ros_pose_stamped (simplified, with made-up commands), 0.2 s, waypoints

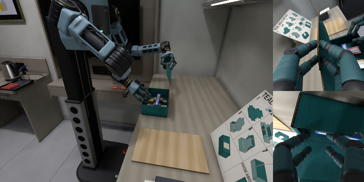R 364 -30 940, 79 0 -62, -12 98 -15, 30, tips 18 -23 131, 19 23 131, -19 23 131, -19 -23 131. L 477 118 1096, 18 -92 -34, -88 0 -47, 0, tips 19 6 129, 19 -6 131, -19 -5 130, -19 8 131. Base. Camera 486 -788 1389, -21 86 -46, 97 23 -2
right_pose: {position: {x: 0.3638, y: -0.0297, z: 0.9397}, orientation: {x: -0.089, y: 0.895, z: -0.042, w: 0.436}}
right_gripper: {position: 0.0300}
right_thumb: {thumb_x: 0.0184, thumb_y: -0.0230, thumb_z: 0.1313}
right_index: {index_x: 0.0186, index_y: 0.0232, index_z: 0.1309}
right_middle: {middle_x: -0.0186, middle_y: 0.0229, middle_z: 0.1309}
right_ring: {ring_x: -0.0186, ring_y: -0.0229, ring_z: 0.1310}
left_pose: {position: {x: 0.4770, y: 0.1180, z: 1.0958}, orientation: {x: 0.478, y: -0.666, z: 0.521, w: 0.237}}
left_gripper: {position: 0.0000}
left_thumb: {thumb_x: 0.0189, thumb_y: 0.0061, thumb_z: 0.1291}
left_index: {index_x: 0.0186, index_y: -0.0064, index_z: 0.1309}
left_middle: {middle_x: -0.0186, middle_y: -0.0046, middle_z: 0.1300}
left_ring: {ring_x: -0.0186, ring_y: 0.0080, ring_z: 0.1311}
base: {forward: 0.0000, left: 0.0000, turn_left: 0.000}

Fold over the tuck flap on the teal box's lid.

right_pose: {position: {x: 0.3634, y: -0.0302, z: 0.9367}, orientation: {x: -0.092, y: 0.894, z: -0.046, w: 0.436}}
right_gripper: {position: 0.0332}
right_thumb: {thumb_x: 0.0184, thumb_y: -0.0233, thumb_z: 0.1312}
right_index: {index_x: 0.0186, index_y: 0.0263, index_z: 0.1316}
right_middle: {middle_x: -0.0186, middle_y: 0.0232, middle_z: 0.1310}
right_ring: {ring_x: -0.0186, ring_y: -0.0232, ring_z: 0.1311}
left_pose: {position: {x: 0.4723, y: 0.1184, z: 1.0926}, orientation: {x: 0.416, y: -0.690, z: 0.568, w: 0.166}}
left_thumb: {thumb_x: 0.0187, thumb_y: -0.0129, thumb_z: 0.1177}
left_index: {index_x: 0.0186, index_y: 0.0260, index_z: 0.1078}
left_middle: {middle_x: -0.0186, middle_y: 0.0248, middle_z: 0.1086}
left_ring: {ring_x: -0.0186, ring_y: -0.0261, ring_z: 0.1070}
